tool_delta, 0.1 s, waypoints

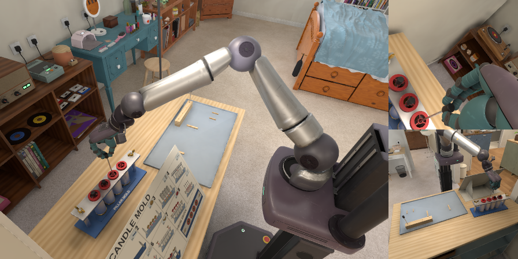R -258 635 508, -1 100 0, -100 -1 -7, 7, tips 15 34 125, 24 56 126, 7 57 125, -10 40 63, -21 39 57. Base. Camera 891, 5 70 72, 100 -8 0

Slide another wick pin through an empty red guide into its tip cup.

R499494551501500500493t501505499i499496499m500499500r500500501l500500501 B500500501
